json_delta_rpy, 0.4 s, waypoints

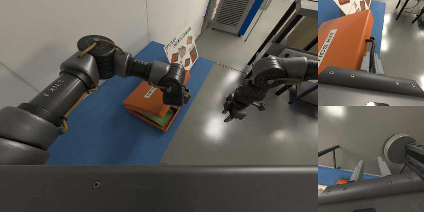R 410 -350 143, 0 0 -100, -100 9 0, 40. L 524 -122 195, 64 -31 -70, -51 -86 -9, 10. Base. Head 0 57. Camera 119 0 694, 54 0 -84, 0 -100 0

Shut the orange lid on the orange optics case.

{"right": {"position": {"x": 0.4, "y": -0.1, "z": -0.3}}, "left": {"position": {"x": -12.8, "y": -19.9, "z": -54.2}, "rotation": {"roll": 1.0, "pitch": 0.1, "yaw": -0.5}, "grip": 0.00}}
